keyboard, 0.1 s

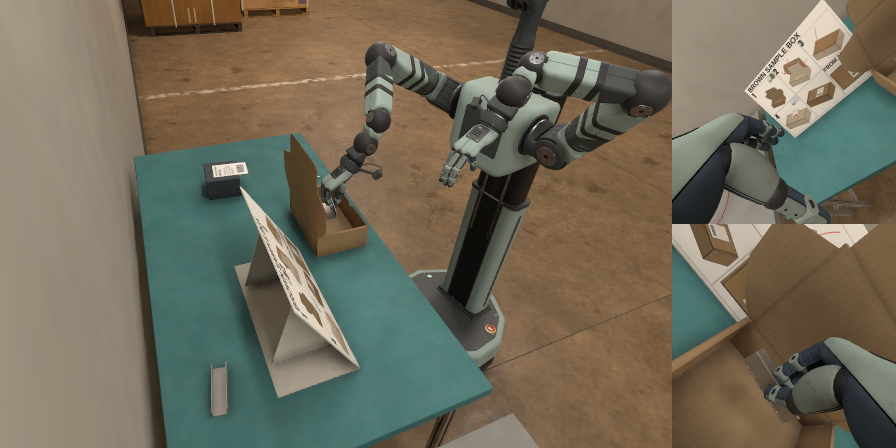R 28 735 1006, -1 100 -1, -90 -1 -43, 0, tips 13 34 104, 18 45 105, 4 43 105, -10 40 102. L 307 501 828, 0 100 0, 82 0 57, 81, tips 13 10 103, 18 -89 104, 3 -89 105, -11 -90 102. Base. Camera 854, 3 63 78, 100 -5 0

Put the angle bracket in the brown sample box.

R> a4 f10 s1 q1
